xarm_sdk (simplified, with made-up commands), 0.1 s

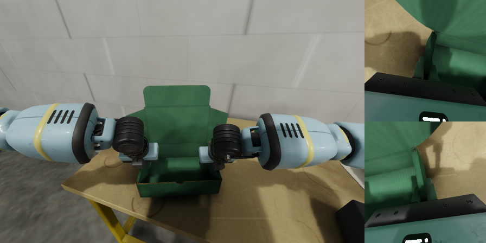R 582 -109 806, 46 1 -89, 6 -100 1, 9. L 569 135 818, 38 3 -92, 4 -100 -1, 9. Base. Camera 242 0 1197, 86 0 -51, 0 -100 0
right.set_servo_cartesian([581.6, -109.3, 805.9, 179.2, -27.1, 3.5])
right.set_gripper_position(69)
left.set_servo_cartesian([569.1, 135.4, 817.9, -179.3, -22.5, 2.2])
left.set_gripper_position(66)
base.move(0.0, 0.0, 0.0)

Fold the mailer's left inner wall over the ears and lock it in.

right.set_servo_cartesian([581.5, -108.7, 803.0, 178.9, -26.9, 4.2])
right.set_gripper_position(0)
left.set_servo_cartesian([576.1, 136.8, 809.1, -175.9, -25.6, 0.6])
left.set_gripper_position(48)
base.move(0.0, 0.1, 0.0)
